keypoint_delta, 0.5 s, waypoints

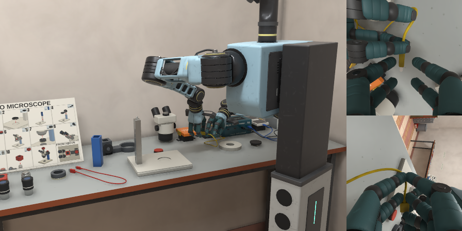R 168 511 1613, -46 39 -80, -14 -92 -37, 0, tips 19 -3 132, 19 9 132, -19 9 132, -19 -8 132. L 108 503 1628, 10 90 42, -35 42 -83, 22, tips 19 19 131, 19 -20 131, -19 -19 131, -19 19 131. Base. Camera 607, 0 25 97, 100 1 0

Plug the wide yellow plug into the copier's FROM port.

R501500501t500508496i500489495m500492496r500509496 L502462436480498502478504496t500500500i500501500m500500500r500499500 B500500500
